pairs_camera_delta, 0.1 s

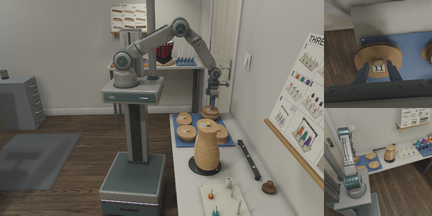R 330 -19 1576, 2 91 42, 1 42 -91, 44. Base. Camera 740, -2 -91 -42

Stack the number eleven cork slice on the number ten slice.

position x=+0 y=+11 z=+5 | base forward=+0 left=+0 turn_left=+0.0
